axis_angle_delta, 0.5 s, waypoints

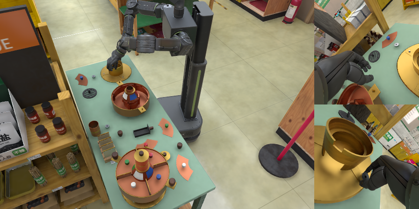R 481 -139 30, 1 -1 -100, 98 18 1, 11, tips 12 23 105, 13 55 106, 5 38 58, -8 34 52, -18 35 47. L 506 120 174, 0 0 -100, -98 -20 0, 16, tips 13 -25 105, 20 -54 105, 5 -53 105, -9 -34 56, -18 -33 50. Base. Camera 453 1388 1170, -13 -66 -74, -98 18 1

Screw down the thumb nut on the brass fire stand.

right position: 0.0 0.0 0.0; gripper: 1.6; thumb: -0.7 -0.3 -0.1; index: 0.7 0.2 -0.1; middle: 0.0 0.0 0.0; little: 0.0 0.0 0.0
left position: 0.0 0.0 0.0; gripper: 1.6; thumb: 0.0 0.0 0.0; index: 0.0 0.0 0.0; middle: 0.0 0.0 0.0; ring: 0.0 0.1 -0.1; little: 0.1 0.0 -0.1
base: 0.0 0.0 0.0
